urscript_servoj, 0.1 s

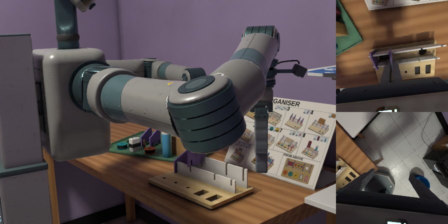R joints 85 93 -65 132 -77 104 -100, 349 -481 972, 0 0 -100, -63 -78 0, 128. L joints 86 23 -91 116 86 -90 105, 491 36 837, 0 0 -100, 20 -98 0, 5. Torso joints 613. Base. Camera -253 -1192 1269, 45 87 -20, 88 -47 -4
servoj([1.4860, 1.6203, -1.1399, 2.3089, -1.3358, 1.8179, -1.7448]) # right
rq_move(0) # right
servoj([1.5055, 0.3994, -1.5826, 2.0324, 1.4989, -1.5627, 1.8380]) # left
rq_move(245) # left
set_torso([0.613])
set_base([0.000, 0.000, 0.0000])

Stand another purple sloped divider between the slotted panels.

servoj([1.4845, 1.6213, -1.1415, 2.3098, -1.3377, 1.8155, -1.7454]) # right
servoj([1.4949, 0.3999, -1.5961, 2.0307, 1.4815, -1.5515, 1.8368]) # left
rq_move(255) # left
set_base([0.000, 0.000, -0.0004])
